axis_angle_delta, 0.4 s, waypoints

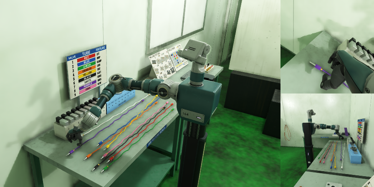R 412 -593 53, 9 0 -100, 2 -100 0, 26, tips 17 17 108, 17 72 108, 6 44 75, -10 40 66, -21 39 60. Base. Camera 1305 349 979, -79 -44 -42, -50 86 4

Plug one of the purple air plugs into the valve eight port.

position: 0.0 -0.4 -0.6; rotation: -0.74 -0.60 0.30 0.3; gripper: 1.6; thumb: 0.0 0.7 0.0; index: 0.1 -0.7 -0.1; middle: 0.0 0.0 -0.1; ring: 0.0 0.0 0.0; little: 0.1 -0.1 0.1
base: 0.0 0.0 0.0
